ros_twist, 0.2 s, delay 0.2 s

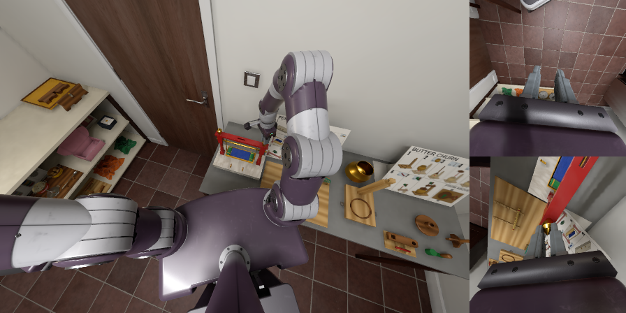R 396 -255 317, -7 -9 -99, 99 13 -8, 15. L 82 467 412, 0 1 -100, -82 57 0, 30. Base. Camera 2 -11 981, 45 -10 -89, -21 -98 0

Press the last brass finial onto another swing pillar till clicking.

right_twist: {linear: {x: 0.001, y: -0.002, z: -0.006}, angular: {x: 0.00, y: 0.00, z: 0.00}}
right_gripper: {position: 0.000}
left_twist: {linear: {x: 0.000, y: 0.000, z: 0.000}, angular: {x: 0.00, y: 0.00, z: 0.00}}
left_gripper: {position: 0.030}
cmd_vel: {linear: {x: 0.000, y: 0.000}, angular: {z: 0.00}}
